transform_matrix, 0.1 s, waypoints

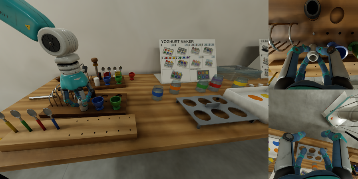R 389 -299 192, 1 1 -100, -2 100 1, 59, tips 0 -36 123, 36 0 123, 0 36 123, -36 0 123. L 343 346 57, 1 1 -100, 94 -33 1, 23, tips 0 18 123, 19 0 122, 0 -18 123, -18 0 122. Base. Head 24 30. Camera 159 37 285, 79 35 -50, 41 -91 0
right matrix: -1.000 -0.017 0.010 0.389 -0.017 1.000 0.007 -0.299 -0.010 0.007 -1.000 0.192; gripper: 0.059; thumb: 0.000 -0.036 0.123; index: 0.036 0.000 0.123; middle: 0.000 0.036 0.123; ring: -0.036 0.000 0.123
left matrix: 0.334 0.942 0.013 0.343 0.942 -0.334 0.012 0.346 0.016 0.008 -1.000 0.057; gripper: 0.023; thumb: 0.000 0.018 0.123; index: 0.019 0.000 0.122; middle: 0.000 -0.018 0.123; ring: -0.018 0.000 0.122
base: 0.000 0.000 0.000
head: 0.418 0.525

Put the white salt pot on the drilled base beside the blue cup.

right matrix: -1.000 -0.017 0.010 0.389 -0.017 1.000 0.007 -0.300 -0.010 0.007 -1.000 0.191; thumb: 0.000 -0.037 0.123; index: 0.037 0.000 0.123; middle: 0.000 0.037 0.123; ring: -0.037 0.000 0.123
left matrix: 0.342 0.940 0.006 0.343 0.940 -0.342 0.009 0.346 0.011 0.002 -1.000 0.054; gripper: 0.008; thumb: 0.000 0.003 0.115; index: -0.002 0.000 0.111; middle: 0.000 0.003 0.112; ring: 0.003 0.000 0.110
head: 0.416 0.525
